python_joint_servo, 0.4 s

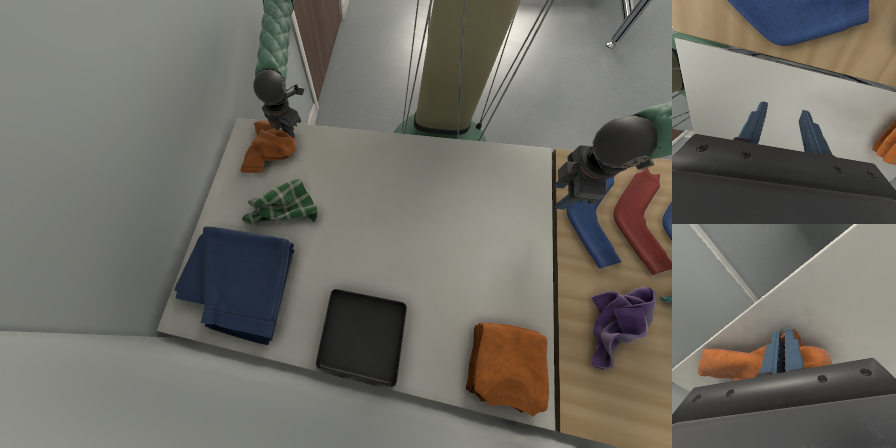R joints -24 44 9 117 43 -91 35, 444 -541 14, 1 0 -100, 38 93 0, 5. L joints 87 51 -117 118 73 -65 -19, 619 225 142, 0 0 -100, 100 0 0, 45. Torso joints 858. Base. Camera 1038 -136 881, -32 -19 -93, -21 97 -13
right.servo_j([-0.427, 0.765, 0.159, 2.042, 0.756, -1.583, 0.604])
right.gripper.move(0.005)
left.servo_j([1.519, 0.885, -2.044, 2.061, 1.276, -1.136, -0.324])
left.gripper.move(0.045)
torso.move(0.858)
base.move(0.000, 0.000, 0.000)

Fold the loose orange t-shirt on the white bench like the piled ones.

right.servo_j([-0.414, 0.732, 0.164, 2.055, 0.730, -1.621, 0.702])
right.gripper.move(0.007)
left.servo_j([1.519, 0.885, -2.044, 2.062, 1.275, -1.136, -0.323])
